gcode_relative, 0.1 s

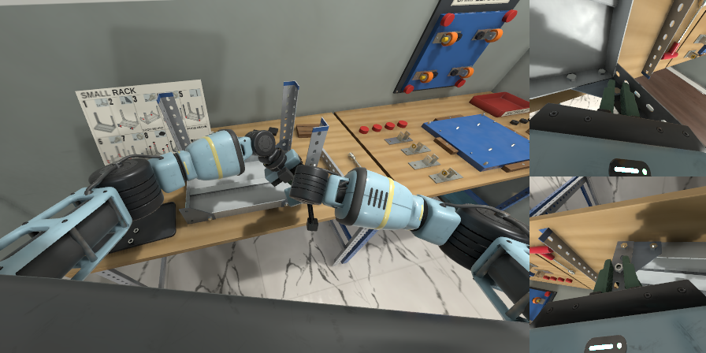R 509 -94 77, 50 -14 -86, -26 91 -31, 18. L 545 -79 79, -6 -65 -75, 24 -74 63, 12. Base. Head 5 49. Camera 142 7 575, 66 5 -75, 8 -100 0

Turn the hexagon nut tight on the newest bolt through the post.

T1 G91 G1 X0.5 Y-0.1 Z-0.3 A6.8 B2.4 C0.0 S0.1
T2 G91 G1 X0.0 Y0.0 Z0.0 A0.0 B0.0 C0.0 S0.0
